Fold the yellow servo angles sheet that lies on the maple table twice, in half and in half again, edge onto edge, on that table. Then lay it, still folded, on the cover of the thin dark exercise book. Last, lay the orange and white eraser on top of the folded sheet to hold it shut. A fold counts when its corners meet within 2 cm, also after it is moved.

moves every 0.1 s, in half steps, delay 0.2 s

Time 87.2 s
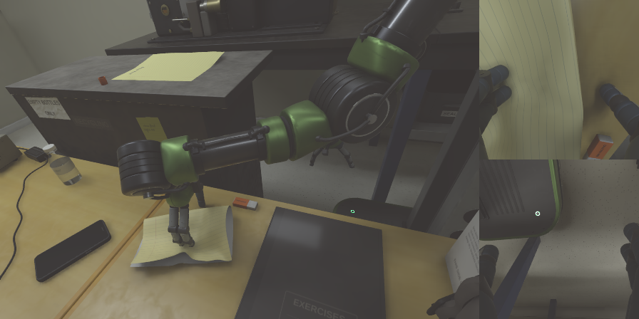C537 R572659439513599503410510543126t500425646i512574647m488574647e623561454 L459611344500600502520498598097t500554646i512439646m488440646e540547343

L502494503i500504501m500503501
L501494502i500505501m500504501
Li500505500m500505500
Li500504500m500505500
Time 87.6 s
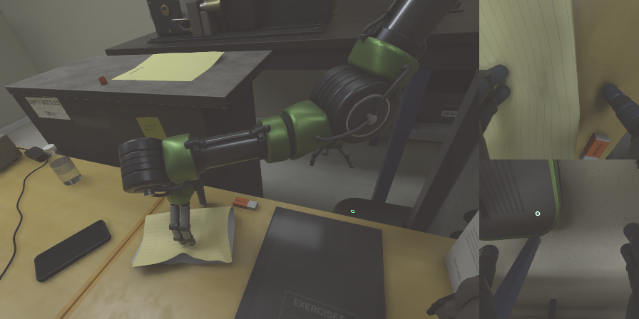C537 R572659439513599503410510543126t500425646i512574647m488574647e623561454 L460611344500600502520498598096t500555646i512442647m488441647e540547343

hold
hold
Li500501500
Lt500498500i500502500m500502500
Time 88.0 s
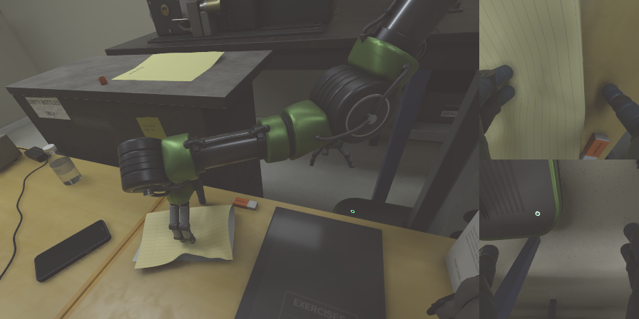C537 R572659439513599503410510543126t500425646i512574647m488574647e623561454 L460611344500600502520498598092t500555646i512445647m488446647e540547343

L502492496509500498500t500497500
L501486492519500496500t500498500i500501500
L499482488531500495500t500496500i500505500m500505500
L499484486535500494500t500495500
L498486484537500493500t500495500m500505500
L500488483537500493500t500495500i500505500m500505500
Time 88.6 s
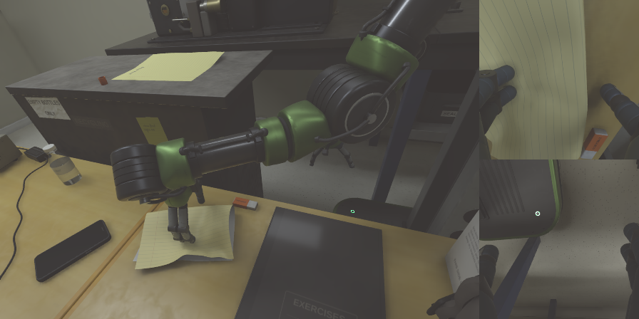C537 R572659439513599503410510543126t500425646i512574647m488574647e623561454 L459609343503599513520486597086t500552645i512448647m488449647e537544339

L499488486532500493500t500495500i500505500m500505500
L499490486526500495500t500495500i500505500m500505500
L501492487519500496500t500495500i500505500m500505500
L501494487515500497500t500495500i500505500m500505500
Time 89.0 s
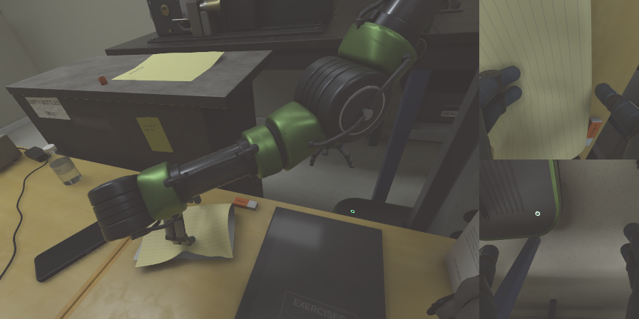C537 R572659439513599503410510543126t500425646i512574647m488574647e623561454 L459607341506594533519466592074t500545645i512454647m488454647e531538333

L499496488515500497500t500495500i500505500m500505500
L499498488513500498500t500495500i500505500m500505500
Li500505500m500505500
L503500498i500501500m500501500
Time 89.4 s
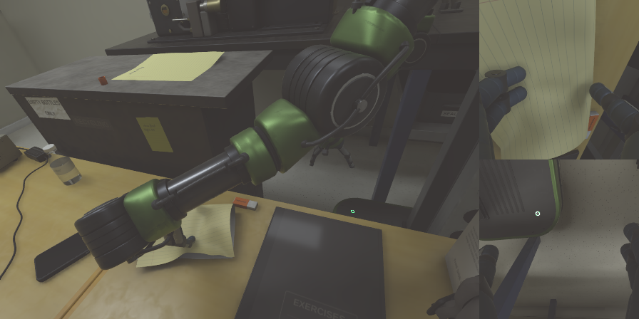C537 R572659439513599503410510543126t500425646i512574647m488574647e623561454 L458607339509590542518457589063t500540645i512459647m488460647e525531328

L504502502498500501500t500494500i500504500m500504500
L505504504491500502500t500501500i500502500m500501500
L505504506484500505500t500501500
L504506509476500505500
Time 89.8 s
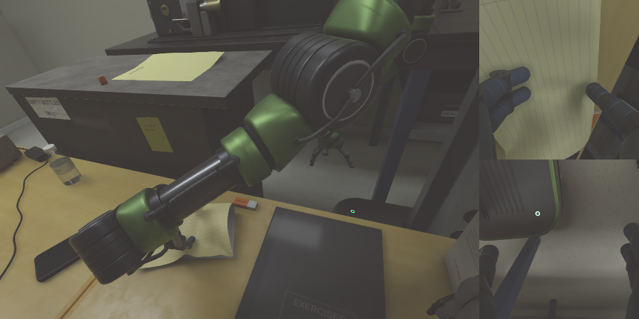C537 R572659439513599503410510543126t500425646i512574647m488574647e623561454 L458607338509589544518455588055t500535646i512463647m488463647e525530328

L504506509474500505500
L504506509472500506500
L503506508472500506500i500499500
L505506506473500507500
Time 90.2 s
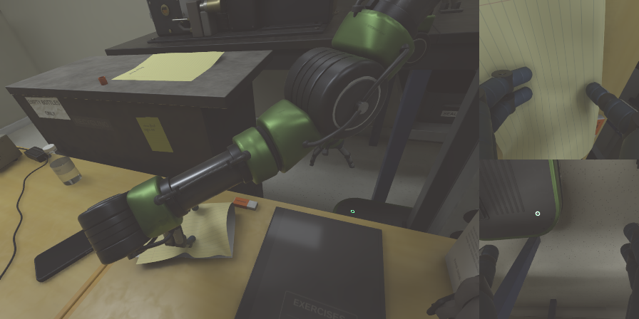C537 R572659439513599503410510543126t500425646i512574647m488574647e623561454 L458608339506595532519467593056t500537645i512464647m488464646e531538333

L504504505481500504500
hold
L502498503496500501500m500499500
L503498500
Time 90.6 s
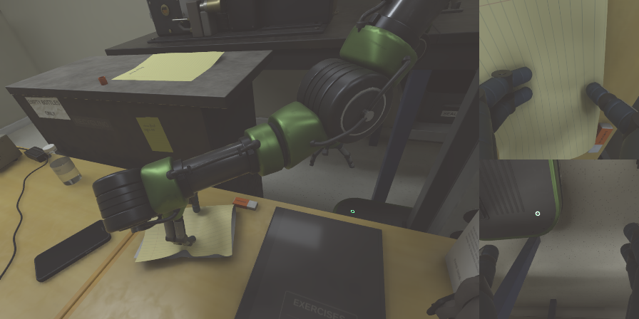C537 R572659439513599503410510543126t500425646i512574647m488574647e623561454 L459609340503598519520481596056t500537645i512464647m488464646e535542337

hold
Lm500499501
L503500500498500501500t500501500m500498501
L502502503491500502500
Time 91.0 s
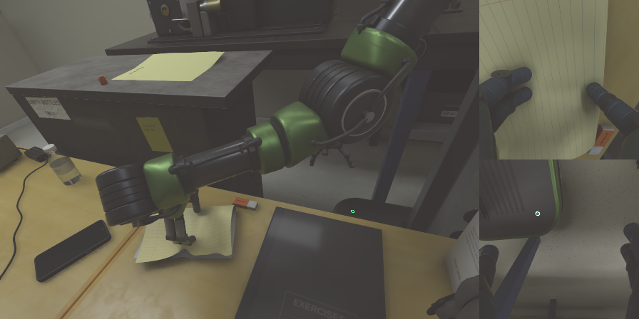C537 R572659439513599503410510543126t500425646i512574647m488574647e623561454 L459609340503598517520482596056t500537645i512464647m488464646e535542337

L504504505482500503500i500499500m500497500
L503506508478500504500t500501500
L503506508479500505500t500502500i500498500m500496500
L502504506481500504500m500495500
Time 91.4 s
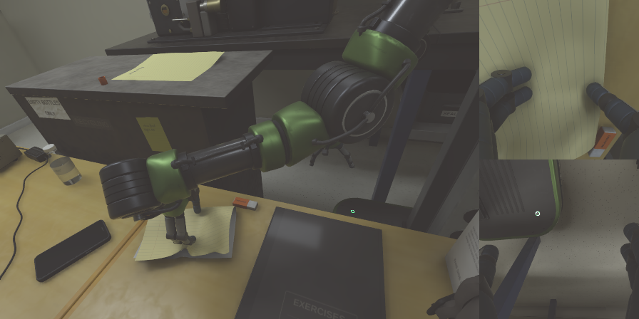C537 R572659439513599503410510543126t500425646i512574647m488574647e623561454 L459610340502599510520490597057t500538645i512463647m488464647e537544339

L504504505484500505500i500499500m500495500
L502504503488500504500t500502500m500495500
hold
L503502500m500496500
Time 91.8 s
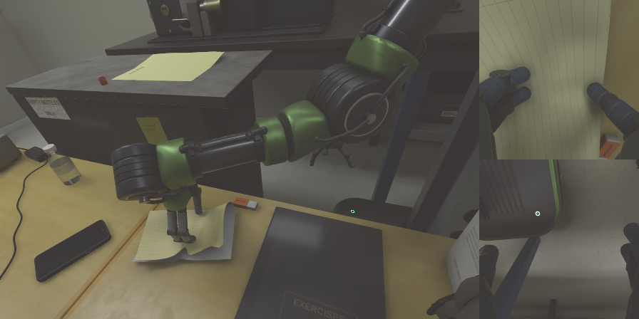C537 R572659439513599503410510543126t500425646i512574647m488574647e623561454 L459611341500600500520500598060t500539645i512462647m488462647e539546342

L503502500
L503502498500504500500
L504502495500506500500
L504502492500510500500
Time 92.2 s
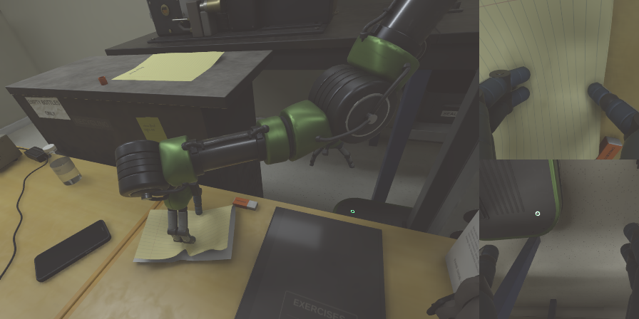C537 R572659439513599503410510543126t500425646i512574647m488574647e623561454 L459611341499600499521501598060t500539645i512462647m488461646e540546342

L503502490500512500500
L503502490500512500500m500497501
L503502490500512500500
L503502490499512498500
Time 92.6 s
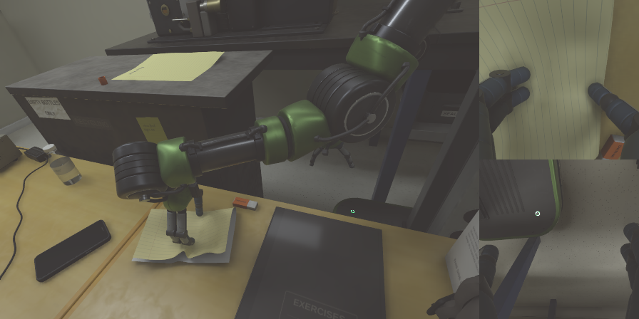C537 R572659439513599503410510543126t500425646i512574647m488574647e623561454 L459611339499600499526501596061t500540645i512462647m488461646e538545342

L504502492t500501501
L502502493500506500500
hold
hold
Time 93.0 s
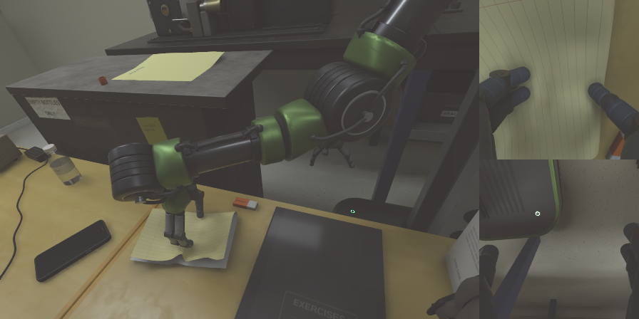C537 R572659439513599503410510543126t500425646i512574647m488574647e623561454 L459611338499600499531501595062t500540646i512462647m488461647e537545341

L504502499
hold
Lt500499500m500498500
L505488504
L506468508t500500499i500498500m500497500
L505450516500496500500m500497500
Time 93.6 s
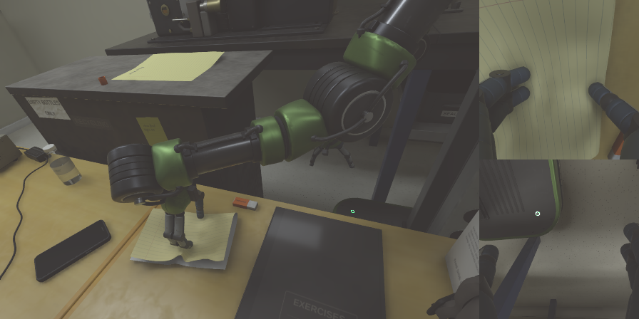C537 R572659439513599503410510543126t500425646i512574647m488574647e623561454 L459611338499600499532501595061t500540646i512462647m488461647e537545341

L505438524500490500500t500503500i500497500
L507434537500478500500t500504500i500496500m500498500
L507436547500466500500t500503500i500497500m500499500
L507446550502454499500t500506500i500494500m500495500
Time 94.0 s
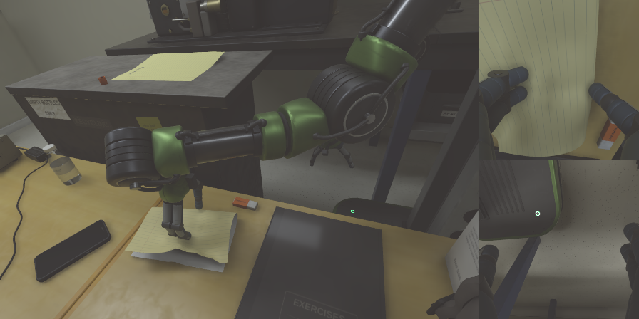C537 R572659439513599503410510543126t500425646i512574647m488574647e623561454 L459602341499600499527501596066t500542646i512460647m488458647e540547343

L506458545503448500500t500503500i500497500m500498500
L507474532503442500500t500508500i500492500m500493500
L504486519503436500500t500502500i500497500m500498500
L504498509502432499500t500508500i500492500m500491500
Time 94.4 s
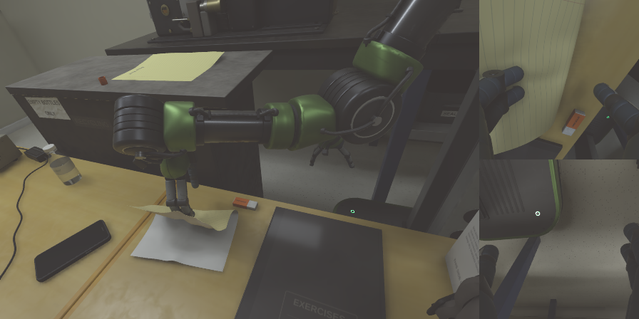C537 R572659439513599503410510543126t500425646i512574647m488574647e623561454 L460595349500600500499500600075t500547645i512455647m488455647e545550346

L504502505500430500500t500502500i500498500m500497500
L502506503500430500500t500509500i500491500m500490500
L501508502500430500500t500503500i500497500m500497500
L502508499500428500500t500510500i500490500m500491500
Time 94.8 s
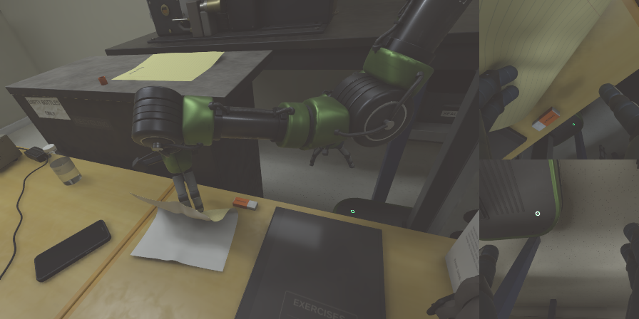C537 R572659439513599503410510543126t500425646i512574647m488574647e623561454 L460595350500600500461500592087t500553646i512449647m488448647e551553347

L502510499498428501500t500503500i500497500m500497500
L502512499498428501500t500509500i500490500m500491500
L502512499500430503500t500503500i500497500m500496500
L502512499501430502500t500509500i500491500m500490500
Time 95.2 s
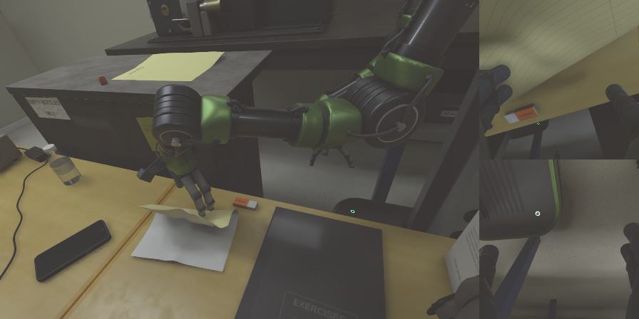C537 R572659439513599503410510543126t500425646i512574647m488574647e623561454 L460597349501600500427501568102t500560646i512441647m488441647e557556349

L502510499500430500500t500504499i500497499m500496499
L503512500500434500500t500508499i500492499m500492499
L502510499498440501500t500505500i500494500
L502506499498456501500i500495500
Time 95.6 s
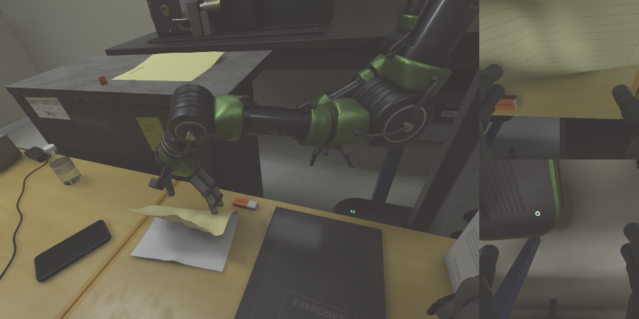C537 R572659439513599503410510543126t500425646i512574647m488574647e623561454 L460599349501600500406501535117t500568645i512434647m488433647e561557351

hold
hold
hold
hold
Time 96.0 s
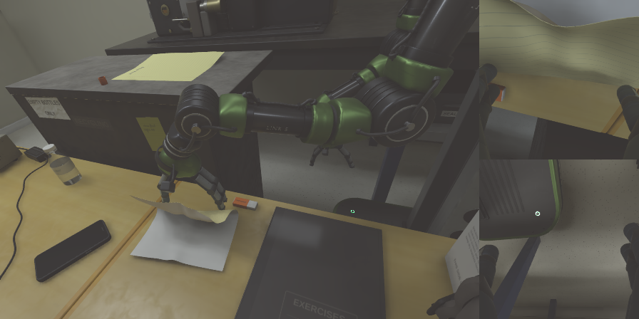C537 R572659439513599503410510543126t500425646i512574647m488574647e623561454 L460600349500600500401500516126t500572646i512429647m488429646e563557351

hold
hold
hold
hold
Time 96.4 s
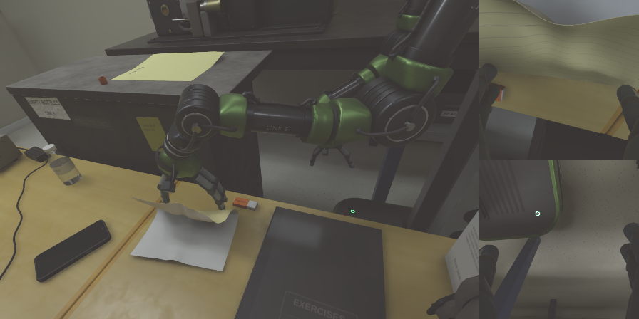C537 R572659439513599503410510543126t500425646i512574647m488574647e623561454 L460600349500600500401500516126t500572646i512429647m488429646e563557351

hold
hold
hold
hold
hold
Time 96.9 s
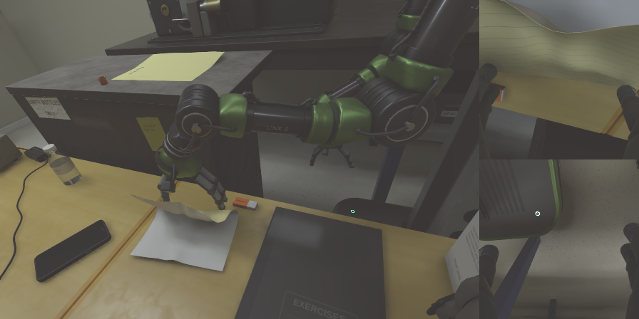C537 R572659439513599503410510543126t500425646i512574647m488574647e623561454 L460600349500600500401500516126t500572646i512429647m488429646e563557351

hold
L506506505500502500500
L510514510500506500500
L513520515500508500500
L512520513500510500500
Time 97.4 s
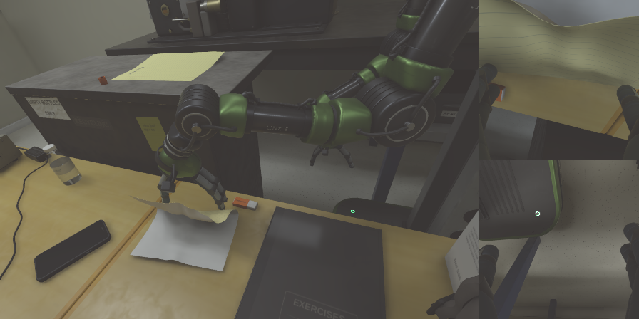C537 R572659439513599503410510543126t500425646i512574647m488574647e623561454 L461601349501600500401501517126t500572646i512429647m488429646e563558352

L508516504
L502514493
L499514486
L498514484
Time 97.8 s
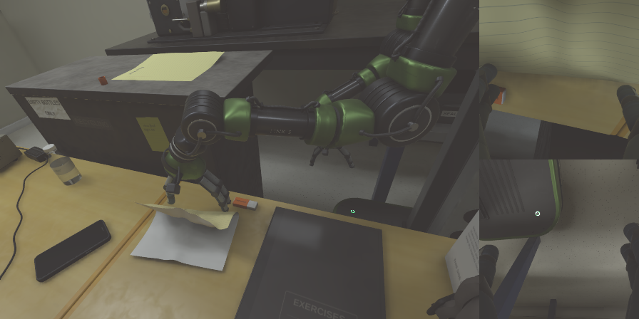C537 R572659439513599503410510543126t500425646i512574647m488574647e623561454 L462604351501600500402501521126t500572646i512429647m488429646e565558352

L500514483
L498514484
L499516486
L499516488
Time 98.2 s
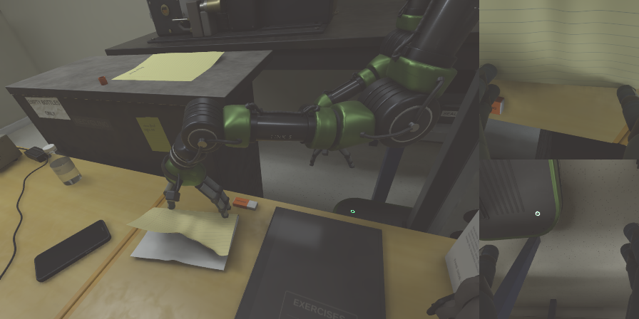C537 R572659439513599503410510543126t500425646i512574647m488574647e623561454 L462607348501600500402501521126t500572646i512429647m488429646e564558351

L500516493
L501514494
L500512497
L500508497
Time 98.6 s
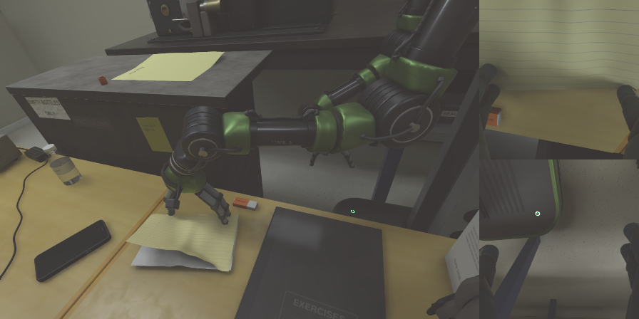C537 R572659439513599503410510543126t500425646i512574647m488574647e623561454 L461610346501600500402501521126t500572646i512429647m488429646e564558351

L502506499
hold
hold
L503502500500500500500
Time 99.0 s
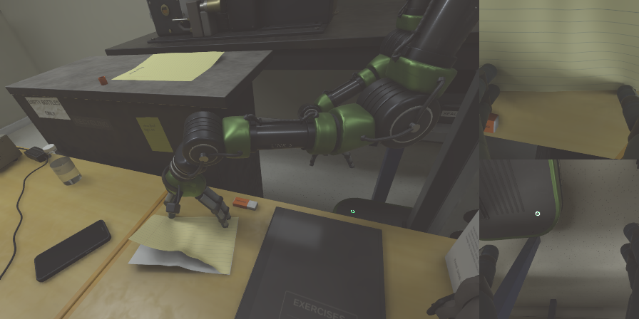C537 R572659439513599503410510543126t500425646i512574647m488574647e623561454 L461611346500600500402500521126t500572646i512429647m488429646e564558351

hold
hold
hold
hold
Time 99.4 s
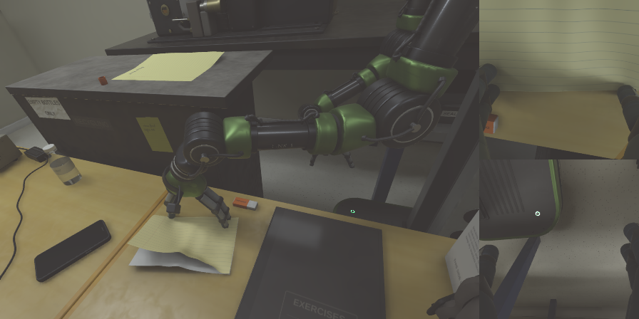C537 R572659439513599503410510543126t500425646i512574647m488574647e623561454 L461612346500600500402500521126t500572646i512429646m488429646e564558351

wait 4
L504490502
L502476503
L502464503500498500500
L502456499500496500500
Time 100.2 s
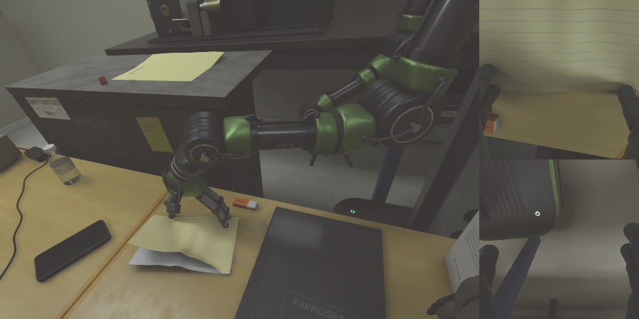C537 R572659439513599503410510543126t500425646i512574647m488574647e623561454 L461611346500600500402500521126t500572646i512429646m488429646e564558351

L500458493500490500500
L498462487500486500500
L499474488500486500500
L500484493
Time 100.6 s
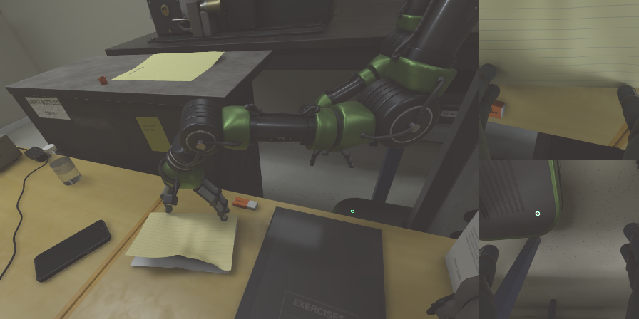C537 R572659439513599503410510543126t500425646i512574647m488574647e623561454 L461604345500600500401500517126t500572646i512429646m488429646e563558351

hold
hold
L503498500
hold
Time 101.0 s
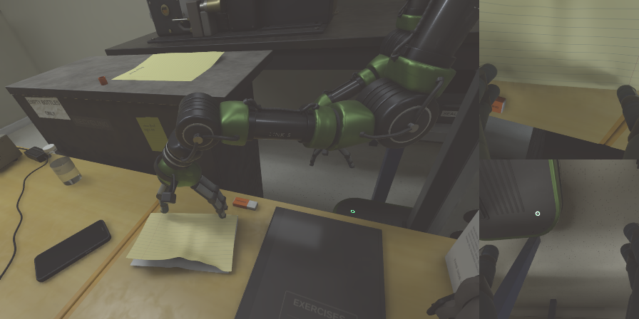C537 R572659439513599503410510543126t500425646i512574647m488574647e623561454 L460602344500600500401500513126t500572646i512429646m488429646e563557350

hold
hold
hold
hold
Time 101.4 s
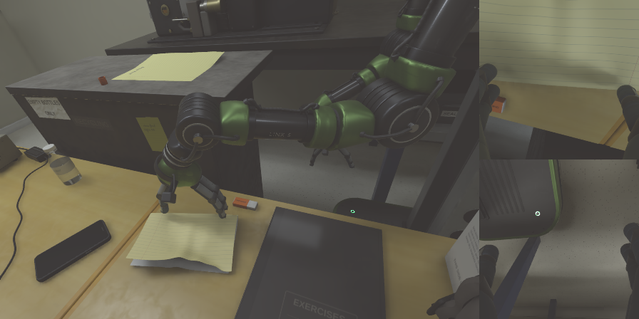C537 R572659439513599503410510543126t500425646i512574647m488574647e623561454 L461602344500600500401500513126t500572646i512429646m488429646e563557350

hold
L499506498500498500500
L496512495500496500500
L497518492
L498522491500496500500
L500524493
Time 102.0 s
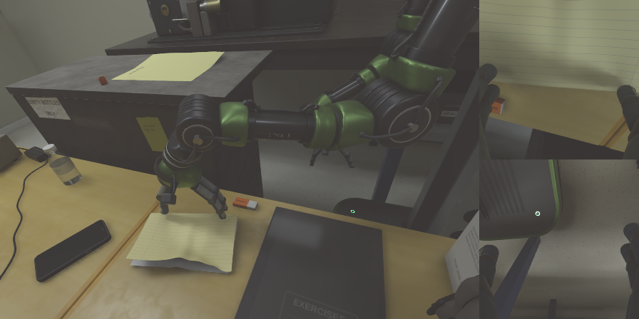C537 R572659439513599503410510543126t500425646i512574647m488574647e623561454 L460604343501600500401501512126t500572646i512429646m488429646e563557350

L501526494
L502524496
L502522496
L502518496
